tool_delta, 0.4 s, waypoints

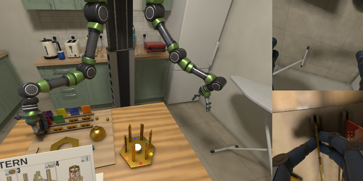R -513 578 483, -2 100 9, -21 -9 97, 0, tips 0 -7 145, 12 7 146, -12 7 146. L 519 644 807, 0 100 0, -45 0 89, 126, tips 0 75 145, 12 -74 147, -12 -74 147. Base. Camera 1484, 1 54 84, 100 -1 0

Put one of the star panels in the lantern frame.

R463495435510518449500t500515493i500489494m500487494 L500500500 B500500500
